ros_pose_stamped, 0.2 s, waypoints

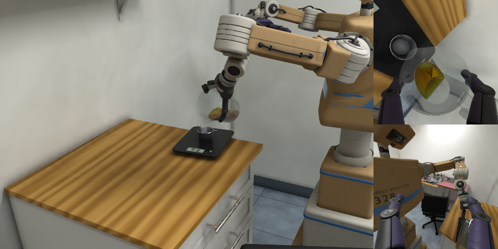R 349 -59 363, -53 85 -7, 85 53 3, 126, tips 0 -74 146, 0 74 147. L 473 144 134, 54 -36 -77, 65 -40 64, 109, tips 0 62 147, 0 -64 148. Camera -119 1306 612, 48 -78 -39, -86 -50 -5
right_pose: {position: {x: 0.3495, y: -0.0591, z: 0.3626}, orientation: {x: -0.345, y: -0.644, z: -0.340, w: 0.592}}
right_gripper: {position: 0.1261}
right_thumb: {thumb_x: 0.0000, thumb_y: -0.0744, thumb_z: 0.1461}
right_index: {index_x: 0.0000, index_y: 0.0736, index_z: 0.1467}
left_pose: {position: {x: 0.4727, y: 0.1440, z: 0.1340}, orientation: {x: 0.822, y: 0.455, z: 0.158, w: 0.304}}
left_gripper: {position: 0.1094}
left_thumb: {thumb_x: 0.0000, thumb_y: 0.0618, thumb_z: 0.1472}
left_index: {index_x: 0.0000, index_y: -0.0642, index_z: 0.1484}

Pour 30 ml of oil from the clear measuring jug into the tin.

right_pose: {position: {x: 0.3496, y: -0.0585, z: 0.3626}, orientation: {x: -0.345, y: -0.645, z: -0.340, w: 0.591}}
left_pose: {position: {x: 0.4724, y: 0.1451, z: 0.1298}, orientation: {x: 0.812, y: 0.461, z: 0.138, w: 0.328}}
left_gripper: {position: 0.0943}
left_thumb: {thumb_x: 0.0000, thumb_y: 0.0235, thumb_z: 0.1462}
left_index: {index_x: 0.0000, index_y: -0.0122, index_z: 0.1474}
